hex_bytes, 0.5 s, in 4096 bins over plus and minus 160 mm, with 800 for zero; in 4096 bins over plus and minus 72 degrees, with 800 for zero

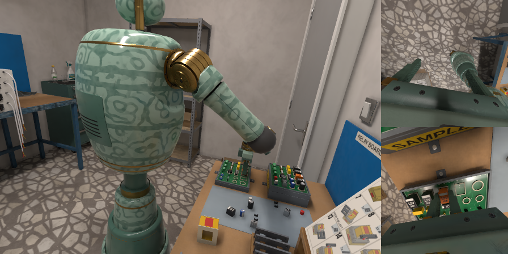R 310 509 884, 0 100 0, -32 0 -95, 20. L -306 115 1308, 0 100 -1, 77 -1 -64, 110. Base. Camera 554, 2 32 95, 100 -7 0

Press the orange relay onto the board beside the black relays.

8017FA87A800800800FFF800800800800800800000800800800
